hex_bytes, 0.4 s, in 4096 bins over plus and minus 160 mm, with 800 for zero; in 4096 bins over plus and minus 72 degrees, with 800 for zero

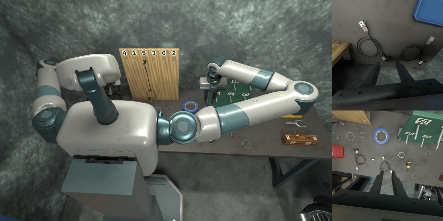R 200 824 676, -1 100 0, 100 1 -5, 30. L -447 1069 1023, -12 90 43, -97 -1 -24, 56. Base. Camera 1131, -4 80 60, 100 5 0

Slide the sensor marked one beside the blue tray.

7F88067FC7FE807805C387FE801806800800800902800800800
